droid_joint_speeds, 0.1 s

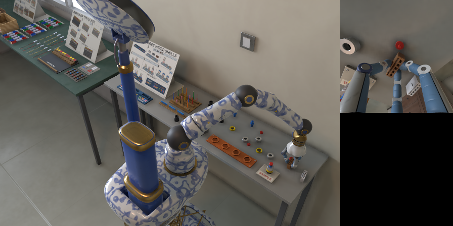R joints 26 57 -21 75 23 52 32, 501 -353 806, -1 0 -100, 10 -99 0, 16, tips 0 -20 146, 10 9 144, -10 9 143. Torso joints 516. Base. Camera -651 -710 2099, 51 55 -66, 70 -71 -4

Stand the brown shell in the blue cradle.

[-0.02, -0.13, -0.03, 0.02, -0.04, 0.11, 0.02, 1.00, 0.000, 0.000, 0.000, 0.000, 0.000, 0.000, 0.000, 0.000, 0.000, 0.000, 0.000, 0.000, 0.00]
